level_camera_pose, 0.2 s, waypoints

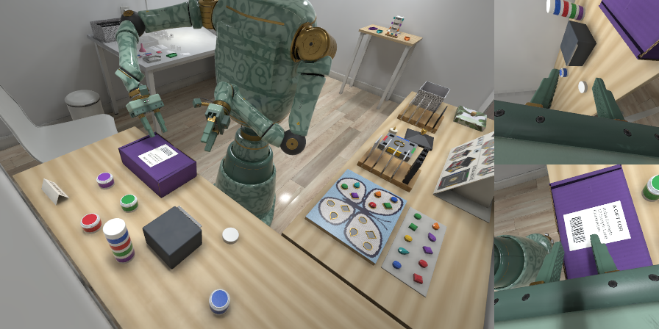R -263 561 776, 46 77 -44, -67 -2 -74, 40. L -79 527 683, -25 43 -87, 13 90 41, 50. Base. Camera 1496, 7 66 75, 99 -10 0
R434640444546577456433498426040 L480632421475543413513590541050 B500500500

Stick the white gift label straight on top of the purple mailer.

R427632451546577456433498426060 L480632421476543413513590541050
